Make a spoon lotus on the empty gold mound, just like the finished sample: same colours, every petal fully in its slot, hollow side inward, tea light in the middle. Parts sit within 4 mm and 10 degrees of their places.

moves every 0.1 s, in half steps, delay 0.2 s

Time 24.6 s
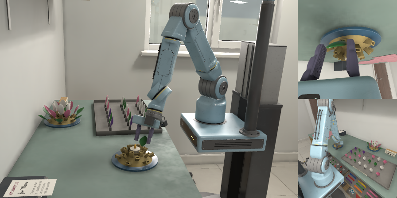C515 R505622514479590463591504459041e537500556

R509448535499504498500
R500458551499510496500
R491470562498518492500
R486480566498530488500
R483488564497538484500
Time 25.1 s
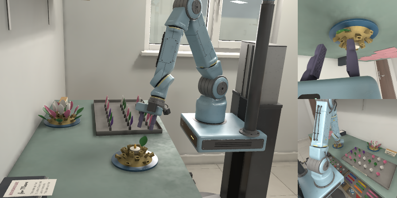C515 R506611524479591463589502454041e540492569

R481490565496542482478
R476492575496552480500
R473492585497558478500
R471494591497562478500
R466496597495568478500
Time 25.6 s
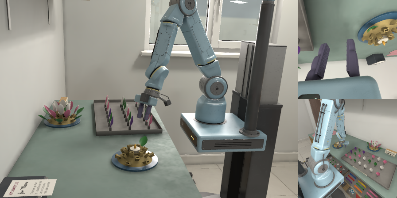C515 R500607545480593470557487419022e537489593

R468496597496568480500
R466496602496570482500
R467498599496570482500
R465500600497570484500
R466500603498570486500
